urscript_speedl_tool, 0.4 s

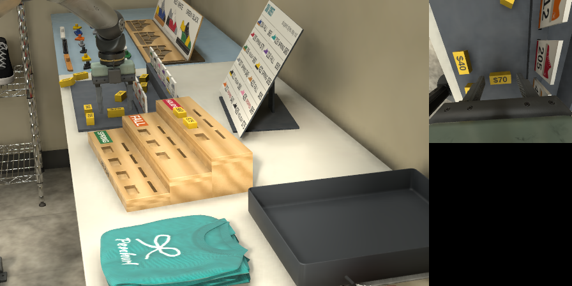R -277 578 1822, 0 100 0, 97 0 24, 66. Base. Camera 612, -1 35 94, 100 2 0

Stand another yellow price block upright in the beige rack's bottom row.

speedl(in_tool([0.000, -0.001, 0.008, 0.00, 0.00, 0.00]), a=5)
rq_move(102)
set_base([0.000, 0.000, 0.000])
